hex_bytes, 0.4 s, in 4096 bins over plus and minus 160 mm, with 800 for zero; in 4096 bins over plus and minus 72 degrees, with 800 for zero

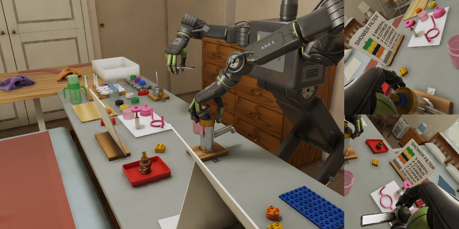R 13 323 1319, -1 100 0, -66 -1 -75, 30, tips 15 23 124, 24 68 125, 6 68 125, -10 43 56, -22 42 50. L 104 410 972, 1 100 0, 96 -2 -28, 57, tips 15 -11 124, 24 -83 125, 6 -83 125, -10 -40 66, -21 -40 59. Base. Camera 546, -1 37 93, 100 4 0

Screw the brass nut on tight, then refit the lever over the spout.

804804800800800800D848008008008008008008008008008008008008008008007F77F78018087FF49F682800800800800800800800800800800800800800800800800800800
